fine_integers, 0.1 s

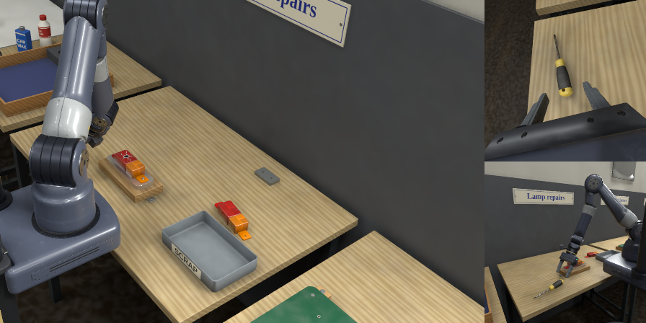R 285 377 69, -11 58 -80, 98 20 1, 70. Base. Camera -383 -1091 1136, 56 60 -57, 76 -64 8
28509,37731,6949,-16411,-20173,-5493,6990,0,0,0

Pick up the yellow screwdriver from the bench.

28461,37644,7057,-16412,-20174,-5491,6990,-21,-23,-1
